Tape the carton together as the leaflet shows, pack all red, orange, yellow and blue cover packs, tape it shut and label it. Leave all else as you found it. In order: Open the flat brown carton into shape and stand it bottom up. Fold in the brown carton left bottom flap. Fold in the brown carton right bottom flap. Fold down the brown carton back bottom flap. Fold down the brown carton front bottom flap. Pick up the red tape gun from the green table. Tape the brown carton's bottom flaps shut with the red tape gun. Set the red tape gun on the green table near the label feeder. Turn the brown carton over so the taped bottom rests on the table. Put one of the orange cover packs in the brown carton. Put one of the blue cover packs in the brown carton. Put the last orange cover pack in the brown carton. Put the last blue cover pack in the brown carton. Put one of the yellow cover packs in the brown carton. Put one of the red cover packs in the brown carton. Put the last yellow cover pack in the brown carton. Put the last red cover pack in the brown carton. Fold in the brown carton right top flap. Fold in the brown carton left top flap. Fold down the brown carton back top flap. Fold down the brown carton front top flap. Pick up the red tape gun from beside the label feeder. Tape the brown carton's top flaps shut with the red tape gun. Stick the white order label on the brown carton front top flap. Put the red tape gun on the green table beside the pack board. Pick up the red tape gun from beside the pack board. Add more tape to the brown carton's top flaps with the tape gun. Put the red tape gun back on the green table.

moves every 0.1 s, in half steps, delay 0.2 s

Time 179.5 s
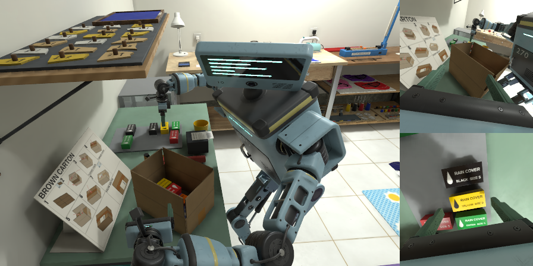C531 R443689594496600499491500600110e519629617 L459647387487524596599500514095e538653355

R500536500
R500512500
hold
R501500498500500500496
hold
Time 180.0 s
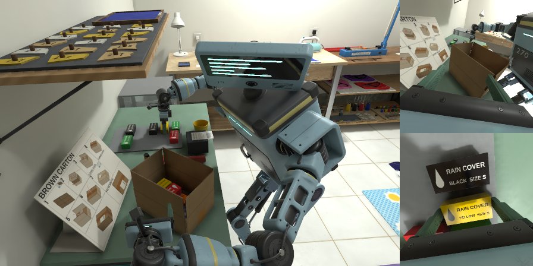C531 R443698594495600499491500600110e518629617 L459647387487524596599500514095e538653355

R500498500500500500496
hold
R500500500500500500496
hold
R500500500500500500496
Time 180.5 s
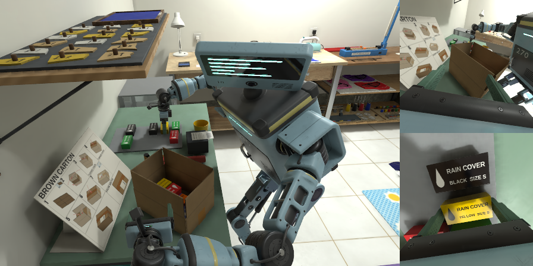C531 R443698594495600499491500600098e518629617 L459647387487524596599500514095e538653355

hold
R500500500500500500496
hold
R500500500500500500496
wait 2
R500454496500502500500
R502412485500504500500e511504502
R510414445500510500500e500506500
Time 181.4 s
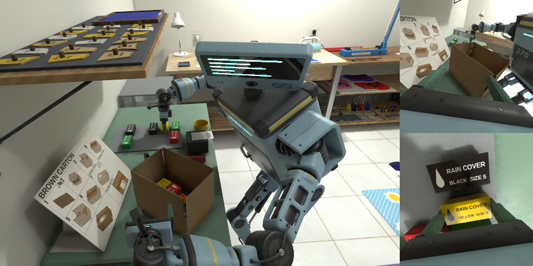C531 R443698594496600499491500600094e518629617 L459647387487524596599500514095e538653355

R519440404500516500500
R523450378501518498500
R524452374499518497500
R525452372498518499500
R525450372498516499500
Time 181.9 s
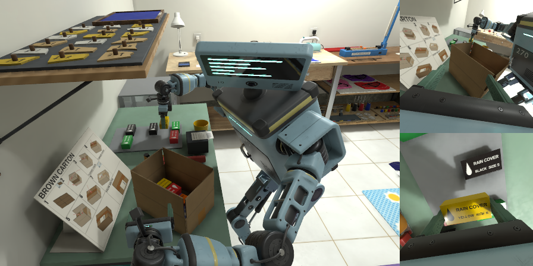C531 R447678573495600501503499600094e512627615 L459647387487524596599500514095e538653355

R525448372498516499500
R524448374498516499500
R524450374498514499500e401454444 Le500500500
R524450374499514497500e399444428
R525450372498516499500e403438414
